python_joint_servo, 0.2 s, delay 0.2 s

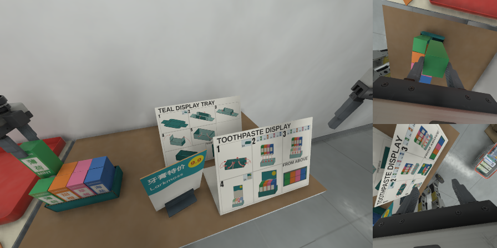R joints 111 83 -82 112 -76 115 -117, 331 -389 1167, 0 0 -100, -50 -87 0, 75. L joints 113 84 -107 96 -85 101 -64, 365 473 1062, -10 -2 -100, 96 24 -10, 46. Torso joints 472. Base. Head 0 40. Camera 125 0 1355, 77 0 -64, 0 -100 0
right.servo_j([1.931, 1.441, -1.428, 1.963, -1.324, 2.007, -2.042])
right.gripper.move(0.075)
left.servo_j([1.966, 1.458, -1.863, 1.668, -1.481, 1.760, -1.113])
left.gripper.move(0.046)
torso.move(0.472)
base.move(0.000, 0.000, 0.000)
head.move(0.000, 0.699)

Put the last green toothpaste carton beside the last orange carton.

left.servo_j([1.839, 1.469, -1.914, 1.693, -1.515, 1.584, -1.106])
left.gripper.move(0.041)
